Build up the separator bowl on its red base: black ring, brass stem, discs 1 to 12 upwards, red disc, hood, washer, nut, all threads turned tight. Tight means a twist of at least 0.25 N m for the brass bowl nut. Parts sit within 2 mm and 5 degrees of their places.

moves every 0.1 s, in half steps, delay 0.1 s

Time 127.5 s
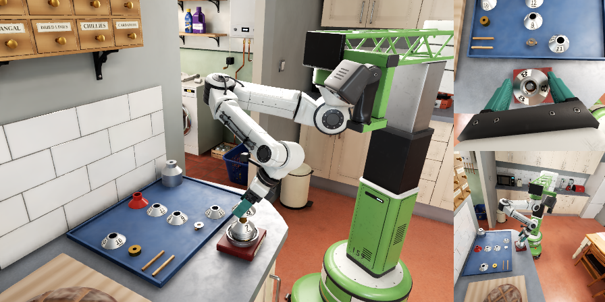C524 R511639459449584518533500595073e493559509

hold
R498510499
R497522501
R500538500
R500546500
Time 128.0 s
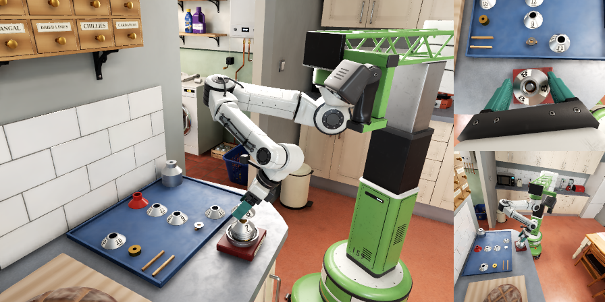C524 R510642459449584518533500595073e493561509

R500544500
R500536500
R500526500
R500518500500500500511
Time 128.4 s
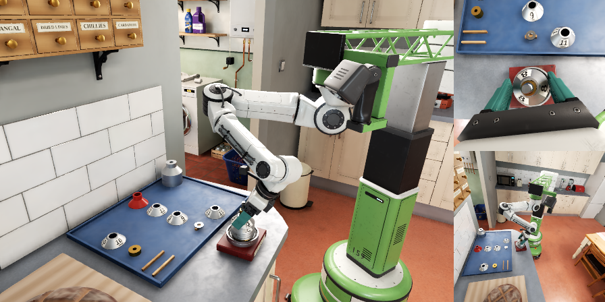C524 R510651459449584518533500595073e492568507

R500508500
hold
hold
hold
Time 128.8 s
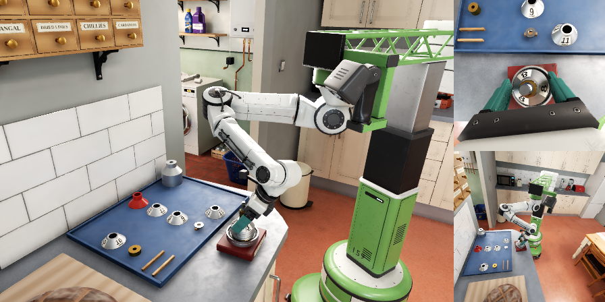C524 R510653459449584518533500595079e492570507

hold
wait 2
R502478501
R496456502
R478438512500498500500
